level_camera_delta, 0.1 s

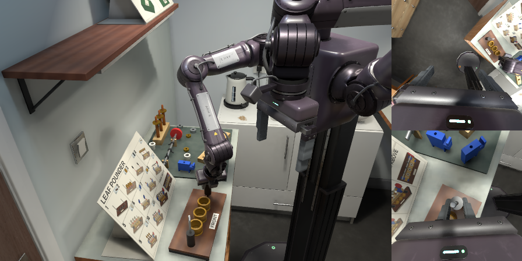R 17 838 947, -12 89 44, 97 1 25, 27. L 156 356 504, 0 100 0, -45 0 90, 110. Base. Camera 930, -2 52 85, 100 4 0

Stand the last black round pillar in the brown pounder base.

R500515500500500500497 L500500500500500500500 B500500500
